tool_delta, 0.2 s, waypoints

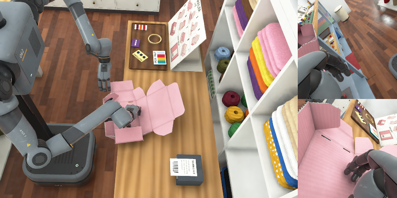R -32 1151 633, 14 99 -2, 21 -1 98, 58, tips 17 11 124, 27 87 125, 6 83 125, -16 84 121. L -195 1177 874, 2 100 2, -5 -2 100, 63, tips 17 -7 123, 27 -86 125, 6 -86 124, -16 -87 121. Base. Camera 1991, 4 83 55, 100 -5 0

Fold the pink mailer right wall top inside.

R500502503502499512488t501505500i500495500m500499500r500500500 L474516500501500506501t500501500i500500500m500499500r500500500 B500500500
